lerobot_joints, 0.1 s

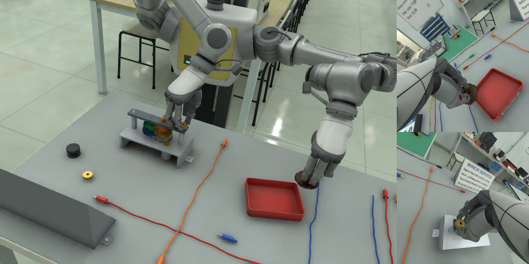R joints 137 25 -113 106 101 -69 128, 594 64 123, -1 1 -100, 85 -52 -1, 15, tips 16 34 134, 26 65 135, 6 65 135, -11 47 60. L joints 67 83 -50 108 78 -71 38, 673 403 128, 0 0 -100, -100 10 0, 9, tips 16 -36 134, 26 -63 136, 7 -61 136, -11 -46 63. Torso joints 493. Camera 1286 244 648, -78 -15 -61, -27 96 11
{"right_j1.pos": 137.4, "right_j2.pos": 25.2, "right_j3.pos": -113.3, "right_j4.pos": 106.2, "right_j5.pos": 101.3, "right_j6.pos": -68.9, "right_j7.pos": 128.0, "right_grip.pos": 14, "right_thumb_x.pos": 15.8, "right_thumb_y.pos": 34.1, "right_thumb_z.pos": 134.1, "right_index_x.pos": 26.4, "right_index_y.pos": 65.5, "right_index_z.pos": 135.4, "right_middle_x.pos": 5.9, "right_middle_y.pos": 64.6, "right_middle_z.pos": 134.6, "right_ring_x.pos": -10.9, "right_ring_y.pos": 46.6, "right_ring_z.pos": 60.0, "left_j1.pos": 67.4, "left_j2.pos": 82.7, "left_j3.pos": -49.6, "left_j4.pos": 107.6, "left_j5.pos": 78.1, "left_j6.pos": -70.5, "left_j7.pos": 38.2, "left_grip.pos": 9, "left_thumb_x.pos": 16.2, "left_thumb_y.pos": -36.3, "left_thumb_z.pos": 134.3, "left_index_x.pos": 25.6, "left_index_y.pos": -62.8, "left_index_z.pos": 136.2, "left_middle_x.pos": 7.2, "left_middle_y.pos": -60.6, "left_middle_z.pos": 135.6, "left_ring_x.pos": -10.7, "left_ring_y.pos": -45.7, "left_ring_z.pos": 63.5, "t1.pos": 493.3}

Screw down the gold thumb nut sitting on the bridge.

{"right_j1.pos": 137.5, "right_j2.pos": 16.8, "right_j3.pos": -113.9, "right_j4.pos": 92.5, "right_j5.pos": 117.7, "right_j6.pos": -82.4, "right_j7.pos": 141.1, "right_grip.pos": 0, "right_thumb_x.pos": 17.9, "right_thumb_y.pos": 59.9, "right_thumb_z.pos": 124.7, "right_index_x.pos": 23.3, "right_index_y.pos": 52.9, "right_index_z.pos": 130.7, "right_middle_x.pos": 5.8, "right_middle_y.pos": 54.4, "right_middle_z.pos": 130.0, "right_ring_x.pos": -10.9, "right_ring_y.pos": 46.8, "right_ring_z.pos": 60.1, "left_j1.pos": 67.4, "left_j2.pos": 82.6, "left_j3.pos": -49.6, "left_j4.pos": 107.7, "left_j5.pos": 78.0, "left_j6.pos": -70.6, "left_j7.pos": 38.4, "left_grip.pos": 0, "left_thumb_x.pos": 16.2, "left_thumb_y.pos": -42.7, "left_thumb_z.pos": 132.5, "left_index_x.pos": 24.6, "left_index_y.pos": -58.2, "left_index_z.pos": 134.8, "left_middle_x.pos": 7.2, "left_middle_y.pos": -58.6, "left_middle_z.pos": 134.7, "left_ring_x.pos": -10.7, "left_ring_y.pos": -45.7, "left_ring_z.pos": 63.4, "t1.pos": 494.2}
